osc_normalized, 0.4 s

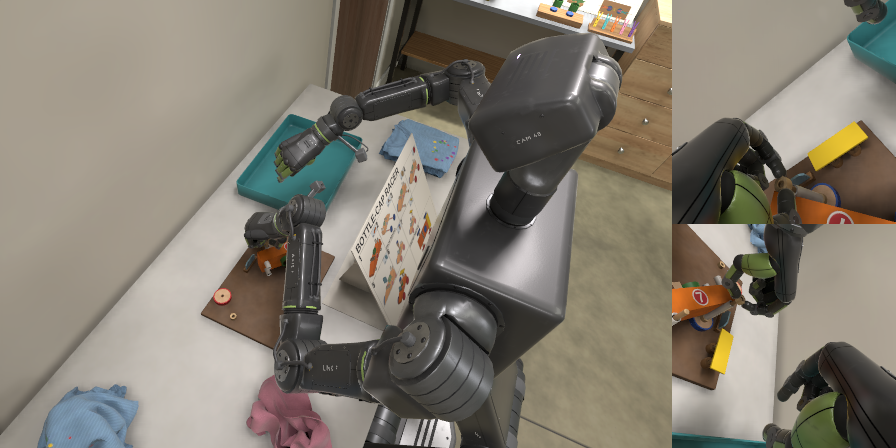R 481 -234 176, 41 -1 -91, 31 94 13, 13, tips 15 27 124, 15 67 125, 6 43 74, -10 40 66, -21 39 60. L 449 -66 105, 0 0 -100, -100 0 0, 3, tips 17 -33 106, 18 -59 108, 7 -44 68, -10 -41 60, -22 -40 55. Base. Camera 132 454 963, 17 -60 -78, -91 -40 11

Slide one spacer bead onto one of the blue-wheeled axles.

[0.000, 0.000, 0.000, 0.000, 0.000, 0.000, 0.72, 0.000, 0.000, 0.000, 0.000, 0.000, 0.000, 0.000, 0.000, 0.000, 0.000, 0.000, 0.000, 0.000, 0.000, 0.000, 0.000, 0.002, -0.014, 0.000, 0.000, 0.000, 1.00, 0.000, 0.000, 0.000, 0.000, 0.000, 0.000, 0.000, 0.000, 0.000, 0.000, 0.000, 0.000, 0.000, 0.000, 0.000, 0.000, 0.000, 0.000]
